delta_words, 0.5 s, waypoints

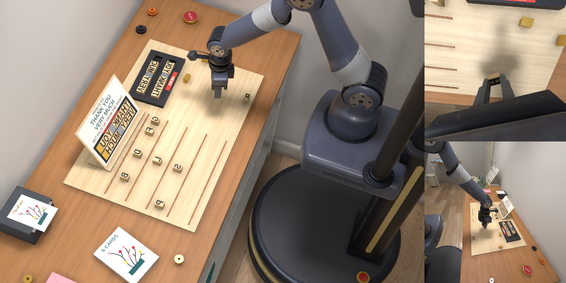R 78 1531 1192, 0 100 0, -3 0 100, 24. Base. Camera 1617, 3 84 55, 100 -4 0

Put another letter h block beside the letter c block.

R left 121 up 1 away 104 ccw 47 close 9 B500500500
